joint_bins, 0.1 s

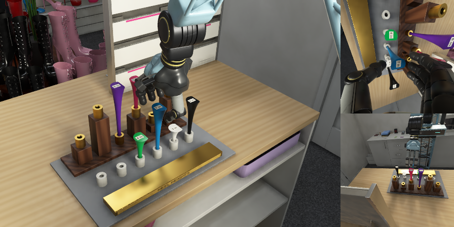R joints 4 31 -1 114 1 13 -13, 749 -63 195, 36 -4 -93, 93 13 35, 58, tips 0 -41 176, 30 40 178, 0 39 178, -30 40 178. Torso joints 666. Camera 34 353 736, 70 -44 -57, -51 -86 3

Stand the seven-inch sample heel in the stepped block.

128 129 128 128 128 128 128 97 128 128 128 128 128 128 128 128 128 128 128 128 128
